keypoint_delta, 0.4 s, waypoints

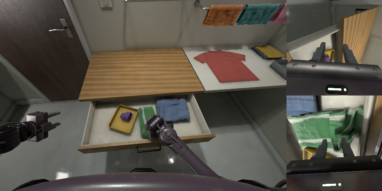R 51 703 289, -3 95 30, 9 30 -95, 36. L -425 527 264, 8 71 70, 8 -71 70, 45. Base. Head 0 52. Camera 1445, 0 79 61, 100 0 0

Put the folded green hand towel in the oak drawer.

R502448485499500501499500501 B500500500 E500500
